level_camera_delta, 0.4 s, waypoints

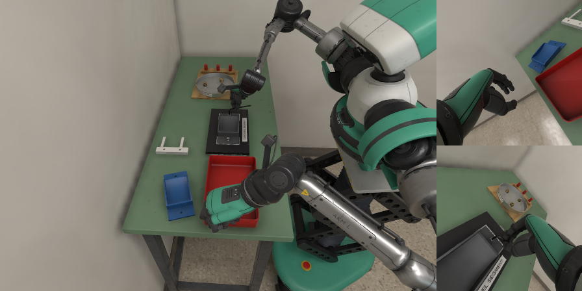R 62 624 845, -1 100 7, -27 -7 96, 0, tips 15 38 124, 24 53 125, 7 53 125, -10 43 56, -22 41 51. L 4 527 291, 0 100 0, 100 0 -8, 21, tips 15 -29 124, 24 -65 125, 6 -64 125, -10 -40 66, -22 -39 60. Base. Camera 695, -1 71 71, 100 2 0

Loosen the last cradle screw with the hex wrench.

R498500503500491500500t502516494i498492497m499492496r500500500l500500500 L500500500500500500499t500500500i500501500m500500500r500500500l500500500 B500500500
